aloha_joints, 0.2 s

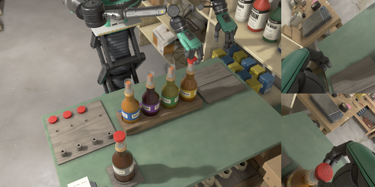R joints 98 -1 -87 62 67 -68 48, 583 138 280, 0 2 -100, 95 32 1, 34, tips 15 22 124, 24 71 126, 6 70 125, -10 43 56, -22 42 51. L joints 99 76 -92 107 -109 64 -140, 520 341 257, 0 -1 -100, -100 -7 0, 53, tips 15 -13 124, 24 -80 126, 7 -81 125, -10 -40 66, -22 -40 59. Torso joints 342. Base. Camera 1367 -437 1043, -65 27 -71, 41 91 -3
[1.726, 1.322, -1.598, 1.871, -1.909, 1.121, -2.443, 0.55, 0.015, -0.013, 0.124, 0.024, -0.080, 0.126, 0.007, -0.081, 0.125, -0.010, -0.040, 0.066, -0.022, -0.040, 0.059, 1.702, -0.010, -1.519, 1.076, 1.165, -1.190, 0.845, 0.35, 0.015, 0.022, 0.124, 0.024, 0.071, 0.126, 0.006, 0.070, 0.125, -0.010, 0.043, 0.056, -0.022, 0.042, 0.051, 0.342, 0.000, 0.000, 0.000]

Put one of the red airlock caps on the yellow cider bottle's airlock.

[1.726, 1.321, -1.598, 1.868, -1.908, 1.120, -2.445, 0.55, 0.015, -0.013, 0.124, 0.024, -0.081, 0.126, 0.007, -0.081, 0.125, -0.010, -0.040, 0.066, -0.022, -0.040, 0.059, 1.697, -0.013, -1.522, 1.071, 1.164, -1.187, 0.844, 0.20, 0.016, 0.028, 0.123, 0.024, 0.067, 0.125, 0.006, 0.068, 0.124, -0.010, 0.043, 0.056, -0.021, 0.041, 0.051, 0.342, 0.000, 0.000, 0.000]
